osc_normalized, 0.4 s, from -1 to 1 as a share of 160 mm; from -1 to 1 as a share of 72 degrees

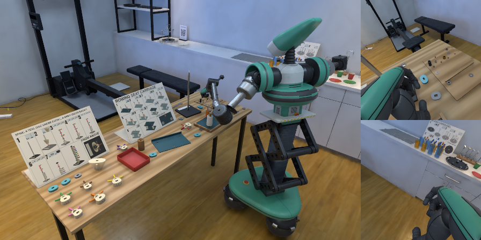R 546 -363 169, 27 22 -94, 64 -77 1, 34, tips 16 13 110, 15 80 110, 6 44 74, -10 40 66, -21 39 60. L 429 335 132, 10 -32 -94, -94 -34 2, 15, tips 17 -26 106, 17 -68 107, 6 -43 74, -10 -41 66, -21 -39 60. Base. Camera -1176 1095 940, 83 -27 -49, -31 -95 1

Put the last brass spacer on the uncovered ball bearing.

[0.000, 0.000, 0.000, 0.000, 0.000, 0.000, 0.29, 0.000, 0.000, 0.000, 0.000, 0.000, 0.000, 0.000, 0.000, 0.000, 0.000, 0.000, 0.000, 0.000, 0.000, 0.000, 0.595, -0.265, -0.278, -0.004, 0.000, -0.102, 0.70, 0.000, 0.000, 0.000, 0.000, 0.000, 0.000, 0.000, 0.000, 0.000, 0.000, 0.000, 0.000, 0.000, 0.000, 0.000, 0.000, 0.000, 0.000]
